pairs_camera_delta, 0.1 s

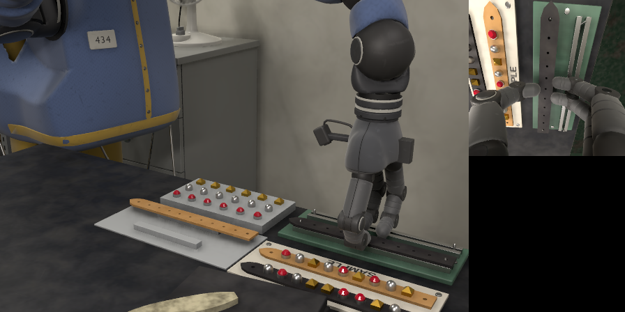R 188 115 814, 0 95 32, 55 -27 79, 18, tips 0 -23 159, 15 18 160, -15 18 160. Base. Camera 396, 0 -95 -32

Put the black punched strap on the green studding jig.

position x=+0 y=+3 z=+1 rotation rx=+0.0 ry=+0.0 rz=-0.1 grip=-15 thumb thumb_x=+0 thumb_y=+8 thumb_z=-4 index index_x=+0 index_y=-7 index_z=-3 middle middle_x=+0 middle_y=-7 middle_z=-3 | base forward=+0 left=+0 turn_left=+0.0
